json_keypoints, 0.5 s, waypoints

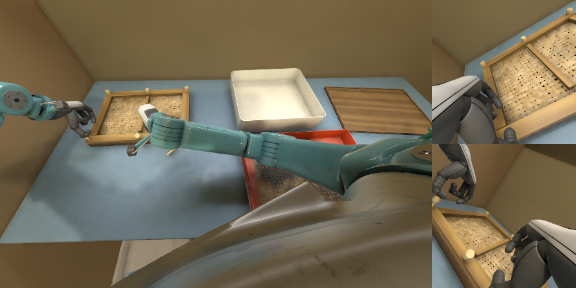R 543 23 85, 34 18 -92, 94 1 35, 21, tips 16 22 107, 17 72 108, 6 44 74. L 626 200 78, -20 -11 -97, -96 22 17, 24, tips 16 -19 107, 16 -74 108, 6 -44 74. Base. Head -26 57. Camera 137 -30 513, 49 -23 -84, -44 -90 0
{"right": {"points": [502.2, 1.2, 195.5, 524.1, 22.3, 77.6, 562.2, 22.8, 91.8], "thumb": [16.3, 22.3, 106.7], "index": [16.5, 72.4, 108.0], "middle": [6.3, 43.6, 74.5]}, "left": {"points": [650.0, 213.1, 195.2, 604.9, 204.4, 82.1, 647.5, 194.7, 74.5], "thumb": [16.2, -19.4, 106.5], "index": [16.5, -73.9, 107.7], "middle": [6.4, -43.8, 74.5]}, "base": [0.0, 0.0, 0.000], "head": [-0.450, 1.001]}

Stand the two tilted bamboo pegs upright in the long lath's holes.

{"right": {"points": [486.3, 43.8, 172.2, 526.4, 71.6, 60.7, 562.0, 64.6, 79.2], "thumb": [16.4, 22.3, 106.5], "index": [16.3, 72.5, 108.0], "middle": [6.3, 43.8, 73.8]}, "left": {"points": [686.8, 265.6, 184.7, 631.9, 252.6, 76.9, 670.1, 247.0, 65.6], "thumb": [17.4, -21.6, 106.2], "index": [16.0, -72.1, 107.6], "middle": [6.9, -43.8, 74.0]}, "base": [0.0, -0.1, 0.000]}
